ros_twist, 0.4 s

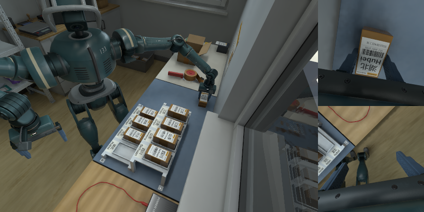R 376 -299 1070, 0 0 -100, 0 -100 0, 110. L 378 638 822, -1 1 -100, -80 -60 0, 55. Base. Camera 850 -178 1617, -53 45 -72, 60 80 5

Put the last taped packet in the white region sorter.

right_twist: {linear: {x: 0.000, y: 0.000, z: 0.000}, angular: {x: 0.00, y: 0.00, z: 0.00}}
right_gripper: {position: 0.110}
left_twist: {linear: {x: 0.002, y: -0.017, z: 0.109}, angular: {x: 0.00, y: 0.00, z: -0.03}}
left_gripper: {position: 0.051}
cmd_vel: {linear: {x: 0.000, y: 0.000}, angular: {z: 0.000}}
